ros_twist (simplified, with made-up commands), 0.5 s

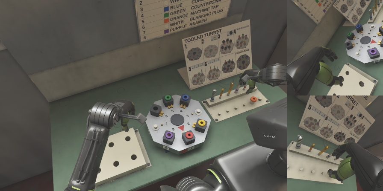R 413 -285 147, 0 0 -100, 96 -26 0, 44, tips 15 17 124, 24 76 125, 7 76 125, -10 40 66, -22 39 60. L 380 312 276, 0 0 -100, -86 51 0, 58, tips 15 -10 125, 24 -83 126, 6 -83 125, -10 -40 66, -21 -40 59. Base. Camera -42 339 929, 61 -15 -78, -34 -93 -10

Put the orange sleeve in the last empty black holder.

right_twist: {linear: {x: -0.040, y: -0.123, z: -0.116}, angular: {x: 0.00, y: 0.00, z: 0.00}}
right_gripper: {position: 0.044}
right_thumb: {thumb_x: 0.000, thumb_y: 0.000, thumb_z: 0.000}
right_index: {index_x: 0.000, index_y: 0.000, index_z: 0.000}
right_middle: {middle_x: 0.000, middle_y: 0.000, middle_z: 0.000}
right_ring: {ring_x: 0.000, ring_y: 0.000, ring_z: 0.000}
right_little: {little_x: 0.000, little_y: 0.000, little_z: 0.000}
left_twist: {linear: {x: 0.000, y: 0.000, z: 0.000}, angular: {x: 0.00, y: 0.00, z: 0.00}}
left_gripper: {position: 0.058}
left_thumb: {thumb_x: 0.000, thumb_y: 0.000, thumb_z: 0.000}
left_index: {index_x: 0.000, index_y: 0.000, index_z: 0.000}
left_middle: {middle_x: 0.000, middle_y: 0.000, middle_z: 0.000}
left_ring: {ring_x: 0.000, ring_y: 0.000, ring_z: 0.000}
left_little: {little_x: 0.000, little_y: 0.000, little_z: 0.000}
cmd_vel: {linear: {x: 0.000, y: 0.000}, angular: {z: 0.000}}
